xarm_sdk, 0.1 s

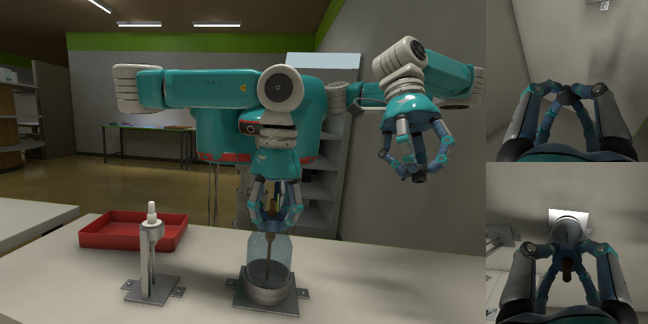R 491 -34 140, 0 0 -100, 79 61 0, 35, tips 0 -24 122, 24 0 122, 0 25 122, -24 0 122. L 525 188 243, 50 -9 -86, -74 -56 -37, 23, tips 0 17 123, 18 0 122, 0 -19 122, -18 0 122. Base. Camera 863 -124 309, -98 9 -19, 8 100 5
right.set_servo_cartesian([491.2, -33.8, 140.4, -179.9, 0.0, 127.9])
right.set_gripper_position(236)
right.move_thumb(0.0, -23.9, 122.1)
right.move_index(24.1, 0.0, 122.3)
right.move_middle(0.0, 24.6, 122.3)
right.move_ring(-24.4, 0.0, 122.5)
left.set_servo_cartesian([525.1, 187.7, 243.2, -156.7, -20.2, -61.6])
left.set_gripper_position(157)
left.move_thumb(0.0, 17.4, 122.7)
left.move_index(18.3, 0.0, 122.3)
left.move_middle(0.0, -19.3, 122.4)
left.move_ring(-18.5, 0.0, 122.4)
base.move(0.0, 0.0, 0.0)

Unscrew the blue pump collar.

right.set_servo_cartesian([490.3, -32.9, 141.9, -179.8, -0.1, 152.4])
right.set_gripper_position(132)
right.move_thumb(0.0, -7.9, 115.1)
right.move_index(0.0, 0.0, 110.3)
right.move_middle(0.0, 0.6, 110.3)
right.move_ring(-0.4, 0.0, 110.5)
left.set_servo_cartesian([524.8, 188.0, 243.5, -156.7, -20.2, -61.6])
left.set_gripper_position(55)
left.move_thumb(0.0, 3.4, 115.7)
left.move_index(-2.6, -3.0, 110.4)
left.move_middle(2.0, 3.7, 109.4)
left.move_ring(2.6, -3.0, 110.4)
base.move(-0.1, 0.0, 0.0)
